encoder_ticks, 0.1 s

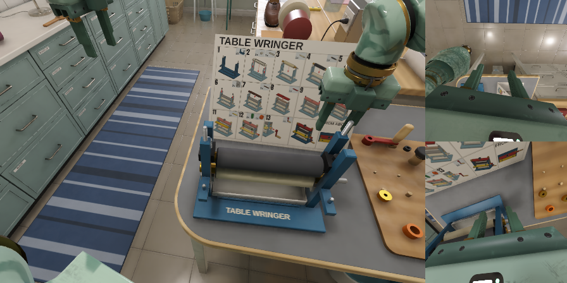R joints 117 14 -108 73 -100 99 15, 571 -70 181, -1 0 -100, 18 -98 0, 42. L joints 141 64 -117 83 -120 127 -116, 496 463 286, 0 1 -100, 100 5 0, 54. Torso joints 262. Base. Head 25 49. Camera 169 33 494, 60 28 -75, 42 -91 0
3385,2208,819,2884,906,3171,2214,42,3647,2779,715,2988,678,3492,724,54,262,0,0,2048,2328,2600

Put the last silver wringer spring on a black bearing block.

3374,2271,800,2891,898,3155,2175,42,3647,2779,715,2989,678,3492,724,54,262,0,0,2048,2328,2600
